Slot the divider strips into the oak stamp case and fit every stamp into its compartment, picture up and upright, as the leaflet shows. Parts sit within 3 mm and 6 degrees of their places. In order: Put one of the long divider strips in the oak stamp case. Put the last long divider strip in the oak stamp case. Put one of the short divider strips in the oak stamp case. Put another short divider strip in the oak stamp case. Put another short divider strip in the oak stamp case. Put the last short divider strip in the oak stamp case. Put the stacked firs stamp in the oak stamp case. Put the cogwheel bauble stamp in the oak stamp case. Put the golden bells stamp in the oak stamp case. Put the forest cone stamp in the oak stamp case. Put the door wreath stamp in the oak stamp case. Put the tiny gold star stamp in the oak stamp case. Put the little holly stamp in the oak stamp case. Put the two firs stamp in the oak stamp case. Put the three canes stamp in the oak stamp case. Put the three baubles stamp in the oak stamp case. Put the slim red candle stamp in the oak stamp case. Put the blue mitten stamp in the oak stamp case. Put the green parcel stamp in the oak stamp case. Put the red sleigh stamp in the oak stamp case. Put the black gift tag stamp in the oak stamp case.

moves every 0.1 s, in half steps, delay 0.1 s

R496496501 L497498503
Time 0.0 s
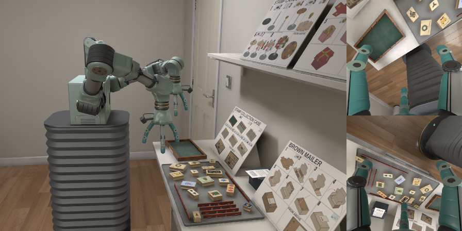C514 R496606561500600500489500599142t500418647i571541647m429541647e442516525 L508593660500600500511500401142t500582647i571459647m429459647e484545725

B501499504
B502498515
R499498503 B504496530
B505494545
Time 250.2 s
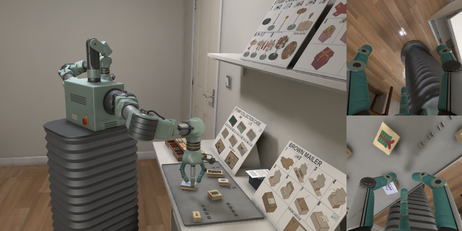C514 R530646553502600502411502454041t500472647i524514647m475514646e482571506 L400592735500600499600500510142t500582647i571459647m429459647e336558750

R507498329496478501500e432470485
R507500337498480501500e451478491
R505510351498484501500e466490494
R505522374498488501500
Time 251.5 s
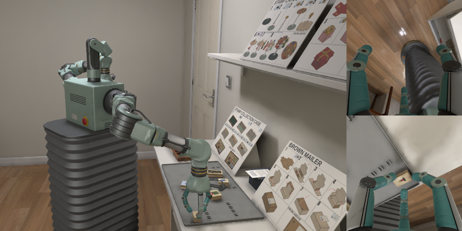C514 R532654510500600500420500440041t500472647i524514647m475514646e467568502 L400592735500600500600500509142t500582647i571459647m429459647e336558750

hold
hold
R498498501
R497498503
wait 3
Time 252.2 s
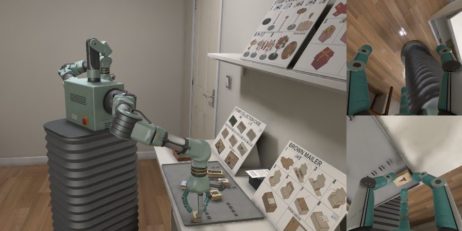C514 R532654510500600500420500440041t500472647i524514647m475514646e467568502 L400592735500600500600500510142t500582647i571459647m429459647e336558750

hold
R496502499
R496506499
R496514499
R496516499
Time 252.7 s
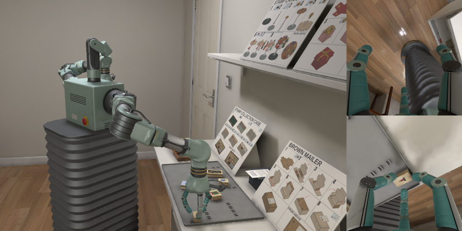C514 R532654510500600500420500440041t500472647i524514647m475514646e467568502 L400592735500600500600500510142t500582647i571459647m429459647e336558750

R497518499
R497514499
hold
R497504499
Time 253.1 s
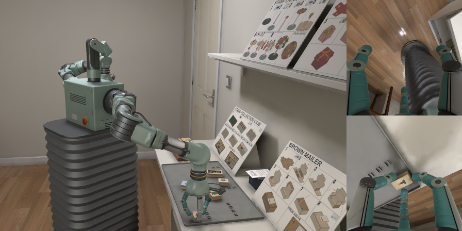C514 R531657510500600500420500440041t500472647i524514647m475514646e468570502 L400592735500600500600500510142t500582647i571459647m429459647e336558750

hold
hold
hold
Rt500505500i497498500m503498500
Rt500506500i496497500m504498500
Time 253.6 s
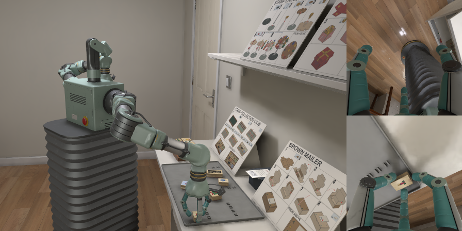C514 R531658510500600500420500440041t500472647i524514647m476514646e468570502 L400592735500600500600500510142t500582647i571459647m429459647e336558750

Rt500506500i496497500m504498500
Rt500506500i496498500m504498500
Rt500506500i495498500m504498500
Rt500502499i497499499m502499499
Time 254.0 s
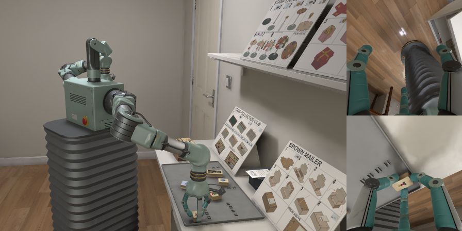C514 R531658510500600500420500440030t500478647i520512647m479512647e468570502 L400592735500600500600500510142t500582647i571459647m429459647e336558750

Rt500505497i494496497m506496497
hold
R498494501t500505498m506495498
R498482501i497498499
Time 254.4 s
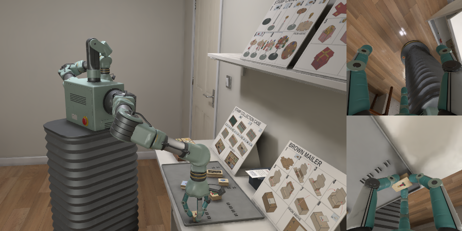C514 R531658510500600500420500440027t500480646i518510646m480512646e468570502 L400592735500600500600500510142t500582647i571459647m429459647e336558750

R497464503e491490499
R495438516
R492418539
R488414578500502500500
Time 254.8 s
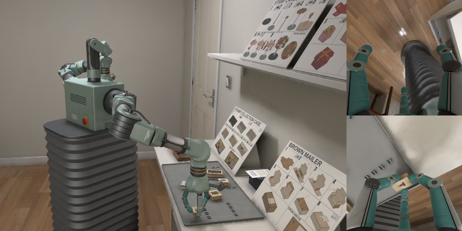C514 R531652511500600500420500440027t500479647i518510646m480512647e467569502 L400592735500600500600500510142t500582647i571459647m429459647e336558750

R483424615500506500500
R479450646500514500500t500505498i496498499m506494497e520490504
R478472661502520499500t500506498i495498498e538510506
R480488669502526499500i494498498m507493496e563526513
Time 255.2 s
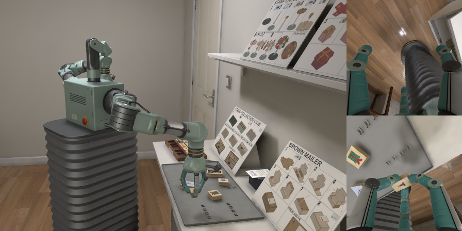C514 R529641529500600499418500443027t500479646i518510646m480512647e467562503 L400592735500600500600500510142t500582647i571459647m429459647e336558750

R485496671502532499500t500505498i497499499m505495497e589532521
R492498673500536500500e613540530
R498498673501538502500
R500498673503540501500i497498499m506494497
